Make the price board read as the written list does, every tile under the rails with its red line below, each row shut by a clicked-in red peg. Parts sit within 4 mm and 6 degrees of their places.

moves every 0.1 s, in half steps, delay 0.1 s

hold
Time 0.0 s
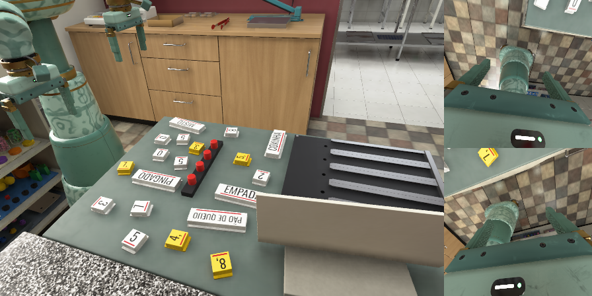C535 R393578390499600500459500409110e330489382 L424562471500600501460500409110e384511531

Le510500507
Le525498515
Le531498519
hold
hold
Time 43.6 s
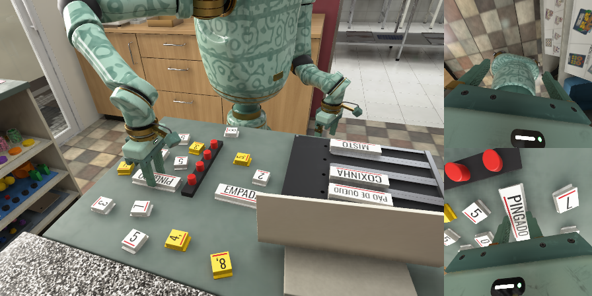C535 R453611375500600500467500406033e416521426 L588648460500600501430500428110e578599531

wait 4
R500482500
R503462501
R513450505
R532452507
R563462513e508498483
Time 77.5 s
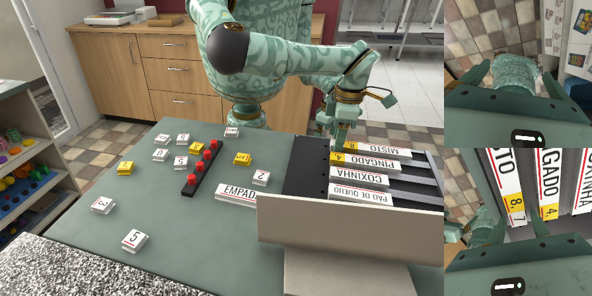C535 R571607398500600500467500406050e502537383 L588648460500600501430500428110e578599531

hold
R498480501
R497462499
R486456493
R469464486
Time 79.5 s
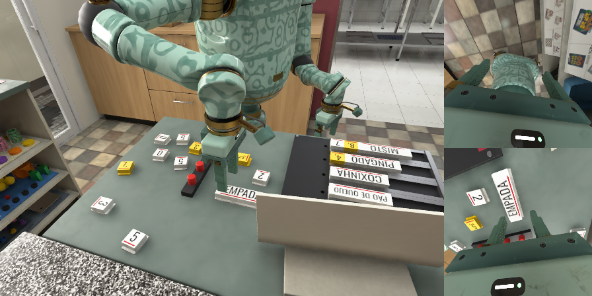C535 R495598356500600501460501408050e438524398 L588648460500600501430500428110e578599531

R387500438498504501500
R387500438
R390500439498504501500
R401502444
R417506455
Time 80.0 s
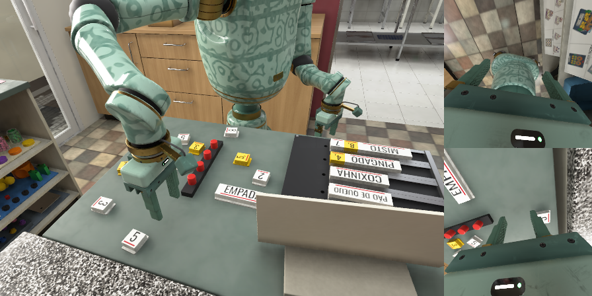C535 R464598339500600500457500410050e434522402 L588648460500600501430500428110e578599531

R444508469501502502500
R467508480
R487504491
R497500497498500501500
hold
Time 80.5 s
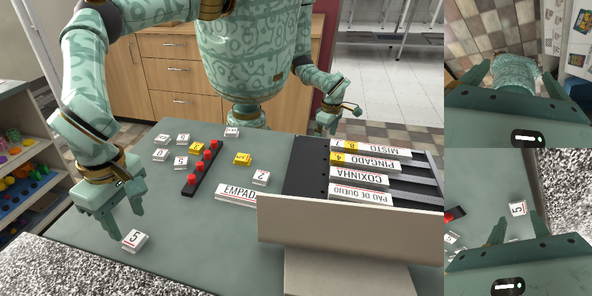C535 R451600332500600501456501410050e436524399 L588648460500600501430500428110e578599531

hold
hold
hold
R502514499
R504530498
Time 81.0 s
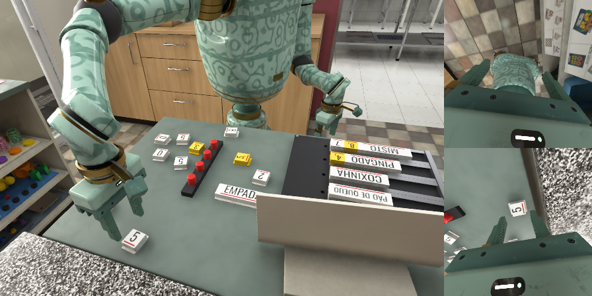C535 R451600332500600500456500410050e436524400 L588648460500600501430500428110e578599531

R504544498
R503544501
R501532502
R500518500500500500460
R500508500500500500460
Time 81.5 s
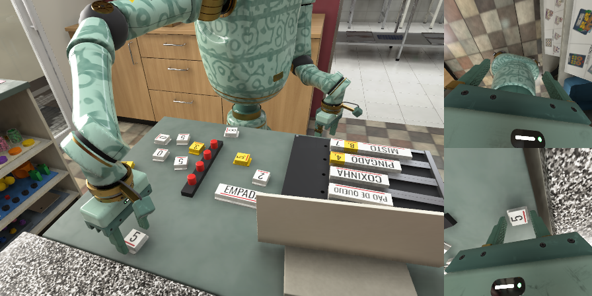C535 R451610331500600500456500410047e439526397 L588648460500600501430500428110e578599531

R501504502500500500467
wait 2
R500484500
R501466502
R510452508500492500500
R525450517500478500500
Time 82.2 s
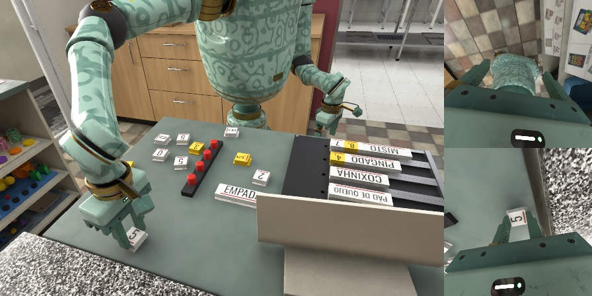C535 R451607331500600500456500410033e438526398 L588648460500600501430500428110e578599531

R546460532500460500500
R567472544500444500500
R584484554500430500500
R591492559500422500500
R595498562502418499500
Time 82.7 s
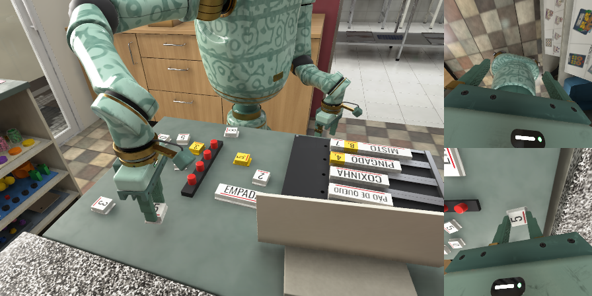C535 R465598340500600499494499400033e433522402 L588648460500600501430500428110e578599531

R596500564502418499500
R597500563502418499500
R597500563500418500500
R597500563500418500500
R595500562500420500500
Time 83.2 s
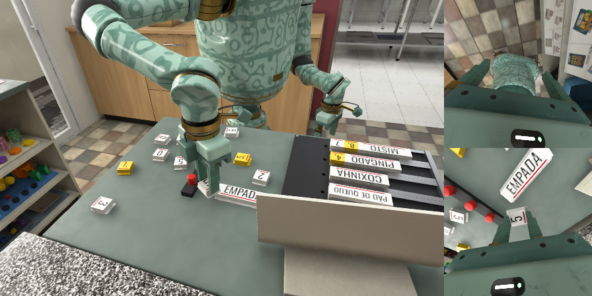C535 R490598356500600500564500423033e436523400 L588648460500600501430500428110e578599531

R595500562500420500500
R594500560500420500500
R595500562500420500500e557516465
R595498562500420500500
R594496560500420500500
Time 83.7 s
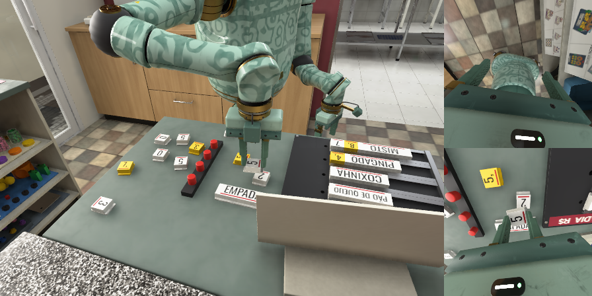C535 R515598372500600500599500486033e447528392 L588648460500600501430500428110e578599531

R592500561500420500500
R595500562500420500500
R595500562500420500500
R595498562500420500500
R591498559500422500500
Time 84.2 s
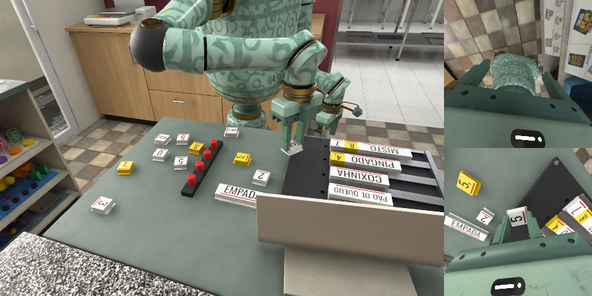C535 R540598388500600500582500557033e469534384 L588648460500600501430500428110e578599531

R582504553500430500500
R569510545501442497500
R547512531501460497500
R527510520499476498500e531506501
R511506510500490500500
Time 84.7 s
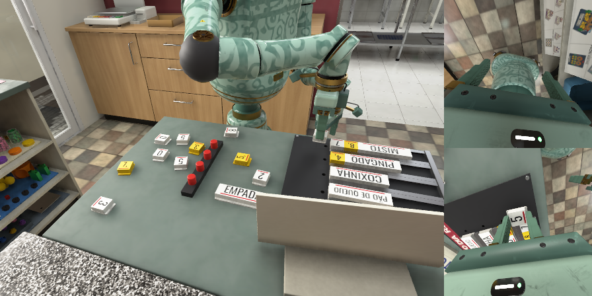C535 R560600400500600500538500593033e490540383 L588648460500600501430500428110e578599531

hold
hold
hold
R501510497
R501520497499498498500
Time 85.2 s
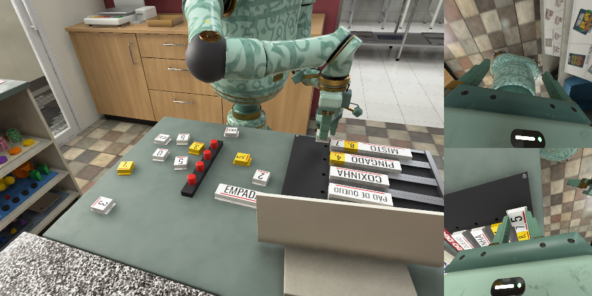C535 R561601402500600500534500594033e492540383 L588648460500600501430500428110e578599531

R501526497
R501524497
R502518499
R501512502
R503506501
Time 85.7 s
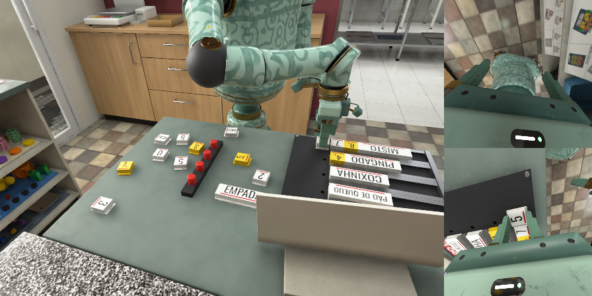C535 R562607401501600500533500594033e492543383 L588648460500600501430500428110e578599531

R508504498
R519504493
R527504492
R533504489
R534504488
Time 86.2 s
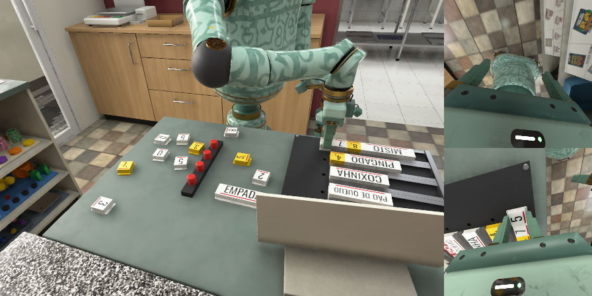C535 R565607400500600500533500595033e495544384 L588648460500600501430500428110e578599531

R528504489
R519502493
hold
R502502499499500498517
hold
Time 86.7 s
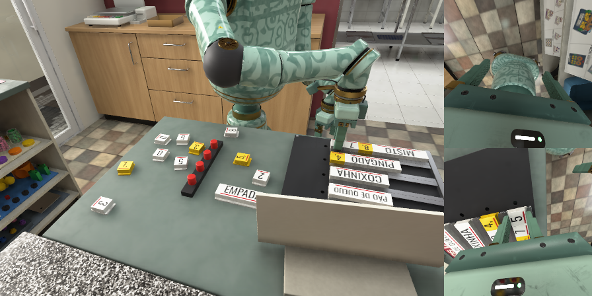C535 R571607398500600500533500595033e500544385 L588648460500600501430500428110e578599531

R500502500500500500500
hold
hold
hold
R500478500
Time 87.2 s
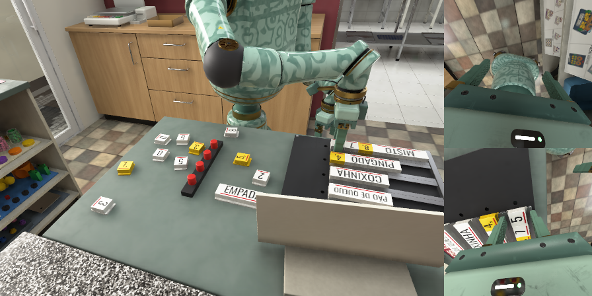C535 R571607398500600500533500595050e500544385 L588648460500600501430500428110e578599531

R498458501
R498454501
R498466501
R500482500
R500494500
